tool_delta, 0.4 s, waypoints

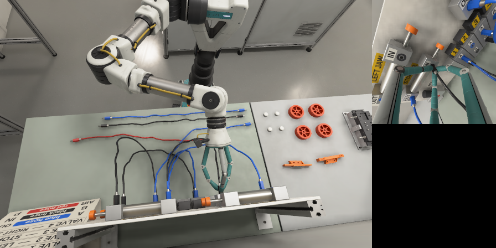R 154 683 52, 11 49 -87, -6 87 48, 8, tips 0 -9 195, 7 9 198, -8 7 198. Base. Camera 904, 6 93 37, 100 -6 0

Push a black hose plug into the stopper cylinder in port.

R501503498501500500548t500528487i457470471m545471471 B500500500
